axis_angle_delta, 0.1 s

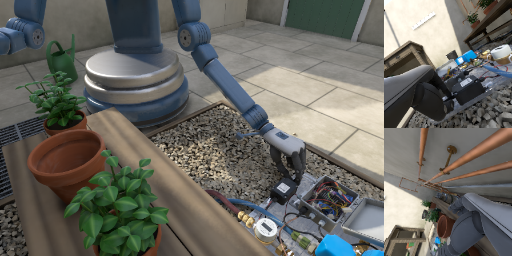R 831 -106 552, 2 100 1, 91 -1 -42, 136, tips 21 -16 175, 30 148 177, 6 149 178, -18 150 173, -40 147 146. L 651 776 89, 42 31 -86, -58 -63 -51, 0, tips 21 -53 174, 22 -83 179, 9 -64 89, -15 -61 80, -31 -60 72. Camera 1295 485 775, -80 -10 -59, -11 99 -2

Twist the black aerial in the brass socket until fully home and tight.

right position: 0.0 0.0 0.0; rotation: 0.71 -0.70 0.07 0.1; thumb: 0.0 0.0 0.0
left position: 0.0 0.0 0.0; rotation: 0.90 0.44 0.05 0.1; gripper: 1.4; thumb: 0.0 1.4 0.2; index: -0.2 -1.1 -0.1; middle: 0.0 0.2 0.9; ring: 0.0 0.1 0.5; little: 0.1 0.3 0.7
